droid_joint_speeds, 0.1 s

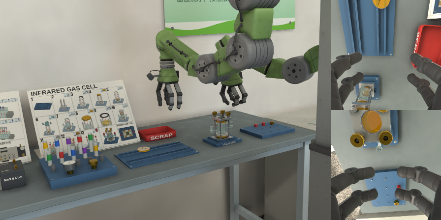R joints -23 5 40 68 102 159 135, 498 -50 148, -1 -14 -99, 100 -8 0, 29, tips 19 -22 131, 18 23 131, -18 21 130, -18 -20 130. L joints 4 7 51 55 120 148 -65, 561 233 179, 0 0 -100, 100 -1 0, 74, tips 19 45 146, 18 -45 147, -18 -45 146, -18 45 146. Torso joints 833. Base. Camera -702 881 467, 87 -44 -21, -46 -89 -5

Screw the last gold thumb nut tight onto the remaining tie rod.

[0.33, -0.34, 0.00, 0.34, 0.63, -0.74, -1.43, 0.78, 0.000, 0.000, 0.000, 0.000, 0.000, 0.000, 0.000, 0.000, 0.000, 0.000, 0.000, 0.000, 0.00, 0.00, 0.00, 0.00, 0.00, 0.00, 0.00, 0.41, 0.000, 0.000, 0.000, 0.000, 0.000, 0.000, 0.000, 0.000, 0.000, 0.000, 0.000, 0.000, 0.000, 0.000, 0.000, 0.00]
